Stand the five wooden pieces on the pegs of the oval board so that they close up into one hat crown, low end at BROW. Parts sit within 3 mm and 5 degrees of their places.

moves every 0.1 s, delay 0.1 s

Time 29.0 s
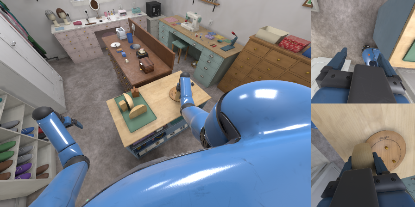C555 R556691409500600500470500595057e549629329 L360671313500600500589500546094e412635258

B504499500
B510496500
B517493500
B522491500
B526490499
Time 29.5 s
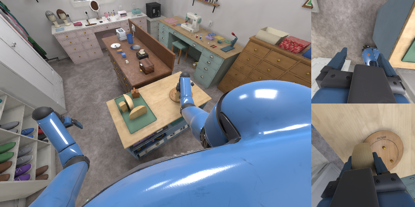C555 R556691410500600501470499595057e549629331 L360671314500600500589500546094e412635259

B527490499
B527490500
B524491500
B519492500
B513495500
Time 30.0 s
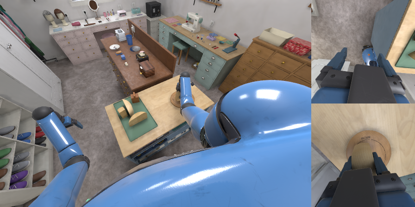C555 R556692409500600500470500596057e549629328 L360671313500600500589500546094e412635257

B507498500
hold
hold
hold
hold
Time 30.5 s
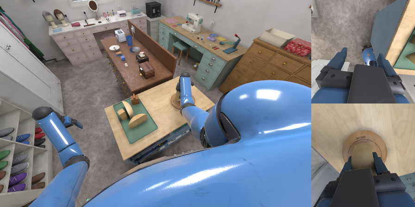C555 R556691409500600500470500596057e549629329 L360671313500600500589500546094e412635257

hold
hold
R500501500
R499501498
R499502498
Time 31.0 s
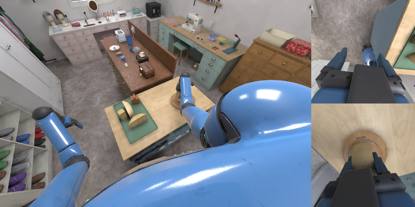C555 R556692409500600500470500596057e549629329 L360671313500600500589500546094e412635257

R499503499
R500504500
R500505500500499500500
R500505500
R499504500
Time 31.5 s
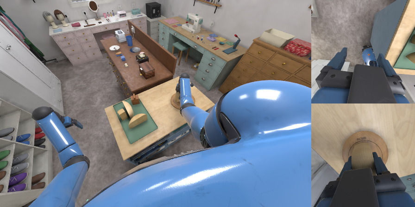C555 R555694409500600500470500595057e548629329 L360671313500600500589500546094e412635258

R499503500
R500503499
R500504499
R500505500
R500504500
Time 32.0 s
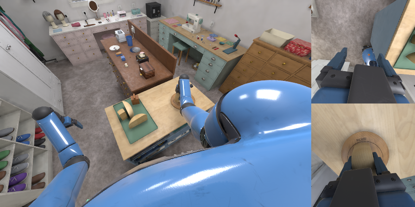C555 R555697409500600500470500595057e548629330 L360671313500600500589500546094e412635258

R500504500
R500504500
R500504500
hold
R500500499
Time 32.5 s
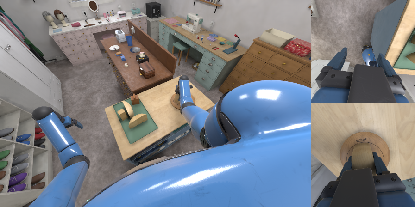C555 R555700409500600500470500595057e548628330 L360671313500600500589500546094e412635257

hold
hold
R500501499500500500511
hold
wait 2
R500495500
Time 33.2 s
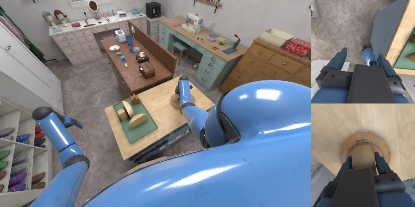C555 R555700409500600500470499595068e548628330 L360671313500600500589500546094e412635258

R499480500
R496467499
R491459496
R482459492499500500500
R470468485499499500500
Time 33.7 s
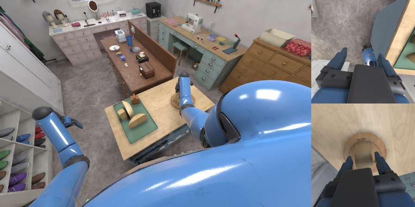C555 R553688408500600501470499595068e547630328 L360671313500600500589500546094e412635257

R460479479499497500500
R455488475499496500500
R453493474499496500500
R453497473499496500500
R453499472499496500500
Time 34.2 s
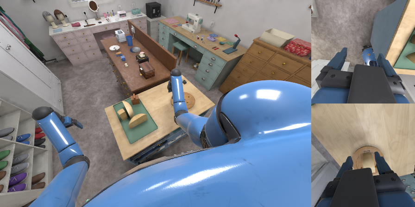C555 R532676397500600500465500594068e539636319 L360671313500600500589500546094e412635258

R454501472500496501500
R454503473500496501500
R454504473499496500500
R454505473499496500500
R454505473500496501500
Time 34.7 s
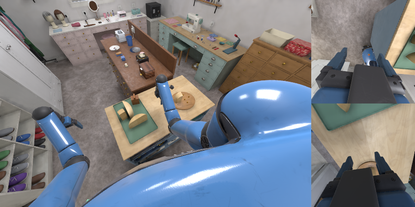C555 R507677382501600500458500591068e530641309 L360671313500600500589500546094e412635258

R454505473500496501500
R455504473500496500500
R456504472500496500500
R456505471499496501500
R457506472499496501500
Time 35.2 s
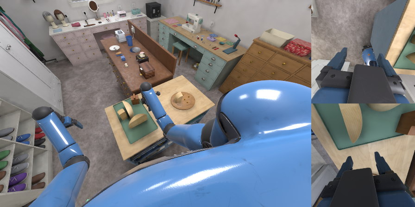C555 R482680367501600500451500587068e523643302 L360671313500600500589500546094e412635258

R460508474
R465508477500499500500
R473507482
R481505488500499501500
R491503494
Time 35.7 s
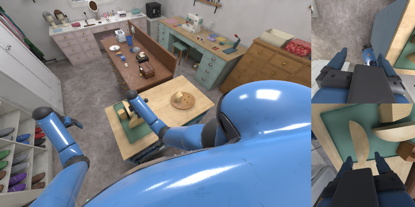C555 R462684353501600500448501585068e516643297 L360671313500600500589500546094e412635258

hold
hold
hold
R501516500
R501532500
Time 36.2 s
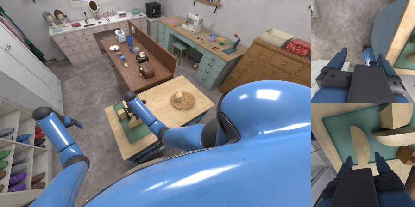C555 R459685352500600500447500585068e515643297 L360671313500600500589500546094e412635258

R501539500
R500539501
R500533500
R500524500
R500512500
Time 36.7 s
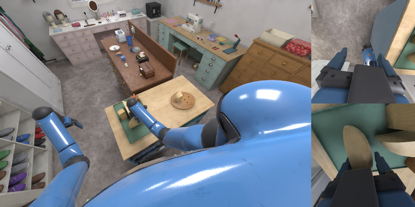C555 R460704352500600499447501585068e516643296 L360671313500600500589500546094e412635258

hold
hold
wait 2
R500500500500500500473
hold
hold
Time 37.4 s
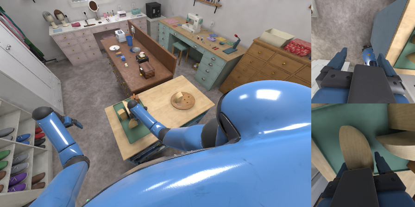C555 R460707352500600500447500585068e516644296 L360671313500600500589500546094e412635258

hold
hold
hold
R504492502
R509480506
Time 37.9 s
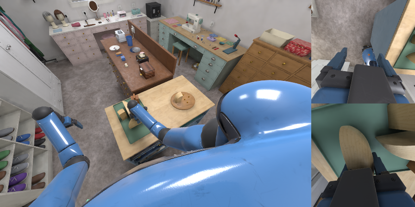C555 R460708352500600500447500585054e516644296 L360671313500600500589500546094e412635258

R517471512
R527467518500501500500
R534468522
R537471524500501500500
R538475526
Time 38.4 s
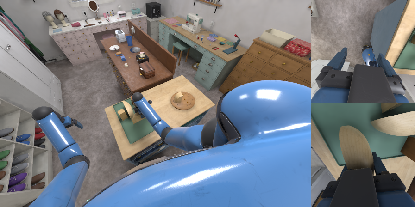C555 R471693360499600500448500585054e521644298 L360671313500600500589500546094e412635258

R538477527500502499500
R539480527500504499500
R540482528501504499500
R540483528501504500500
R541484528500505500500
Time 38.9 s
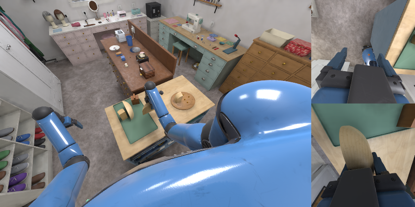C555 R492682374500600500452500588054e526643304 L360671313500600500589500546094e412635257

R541485528500505500500
R541485529500504499500
R541485529500504499500
R540485528500504500500
R541486527501504500500
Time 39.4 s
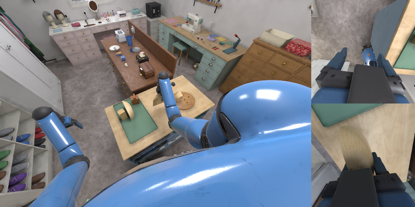C555 R514674391500600500459500591054e532638316 L360671313500600500589500546094e412635257

R542487528501503500500
R542489528500503500500
R541491528500503499500
R542494529501503499500
R542495529501502500500
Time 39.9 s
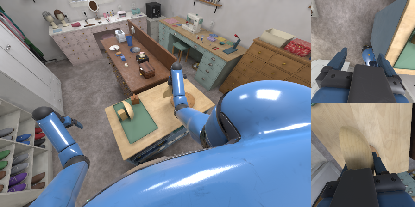C555 R537669407500600500465500594054e540629329 L360671313500600500589500546094e412635257

R542496528500502500500
R541497527500503500500
R536497525
R530497520501502499500
R522497515
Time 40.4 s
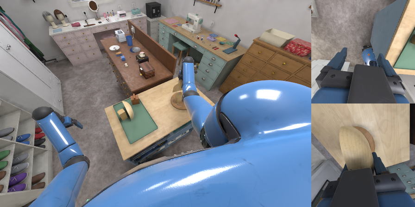C555 R559668422499600499469500595054e551613343 L360671313500600500589500546094e412635257

R515498511
R509498507
hold
hold
hold
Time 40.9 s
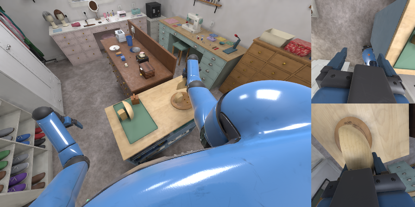C555 R567668428500600500470500595054e555603349 L360671313500600500589500546094e412635257

hold
hold
R500497499
hold
hold
hold
